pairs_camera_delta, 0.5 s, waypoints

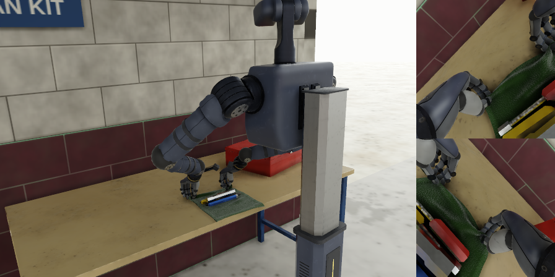R 96 251 1719, 1 96 28, -75 -18 63, 0, tips 18 46 121, 22 61 125, 4 59 125, -13 55 121, -27 57 110. L -72 282 1628, 3 95 30, 41 26 -88, 0, tips 17 -43 121, 21 -59 125, 4 -57 125, -12 -53 122, -28 -55 110. Base. Camera 697, -4 -97 -25

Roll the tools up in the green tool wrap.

R: position x=+2 y=-10 z=-6 rotation rx=-0.2 ry=-0.4 rz=-0.5 thumb thumb_x=+0 thumb_y=+20 thumb_z=-10 index index_x=-1 index_y=-18 index_z=-6 middle middle_x=+0 middle_y=-8 middle_z=-3 ring ring_x=+0 ring_y=-1 ring_z=+0 little little_x=+0 little_y=-1 little_z=+0 | L: position x=+2 y=-9 z=-9 rotation rx=-0.8 ry=+0.0 rz=+0.0 thumb thumb_x=+2 thumb_y=-21 thumb_z=-10 index index_x=-1 index_y=+17 index_z=-7 middle middle_x=+0 middle_y=+9 middle_z=-4 ring ring_x=+0 ring_y=+1 ring_z=+0 little little_x=+0 little_y=+2 little_z=+0
